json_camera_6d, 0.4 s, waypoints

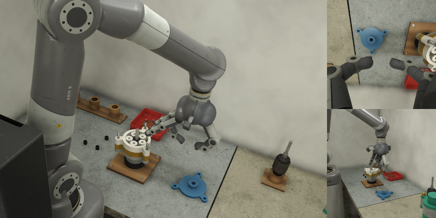R 78 108 1043, -11 81 58, -90 -33 28, 32, tips 0 -29 158, 30 125 157, 0 27 160, -30 124 157. Camera 853, 11 -81 -58
{"arm": {"position": [0.078, 0.108, 1.043], "rotation": [-0.414, 0.491, -0.766, -0.903, -0.327, 0.278], "gripper": 0.032, "thumb": [0.000, -0.029, 0.158], "index": [0.030, 0.125, 0.157], "middle": [0.000, 0.027, 0.160], "ring": [-0.030, 0.124, 0.157]}}

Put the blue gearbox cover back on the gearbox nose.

{"arm": {"position": [0.107, 0.171, 1.069], "rotation": [-0.414, 0.491, -0.767, -0.903, -0.325, 0.280], "gripper": 0.032, "thumb": [0.000, -0.028, 0.157], "index": [0.030, 0.125, 0.157], "middle": [0.000, 0.027, 0.160], "ring": [-0.030, 0.125, 0.157]}}
